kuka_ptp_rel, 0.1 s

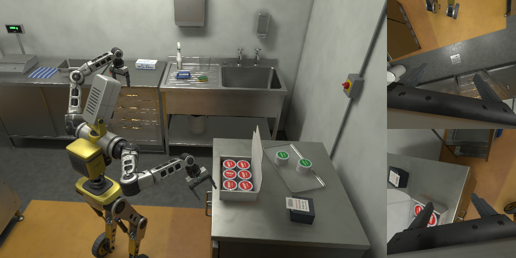R joints 73 140 -72 117 -102 75 107, 122 -655 184, 8 -49 -87, -80 48 -35, 90. L joints 149 21 -134 60 143 -106 25, 461 212 411, 0 0 -100, 0 100 0, 110. Torso joints 436. Base. Camera -755 -1145 1308, 68 44 -59, 54 -84 0

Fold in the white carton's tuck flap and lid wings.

SET_base({forward -22.7, left 0.6, turn_left -2.56})
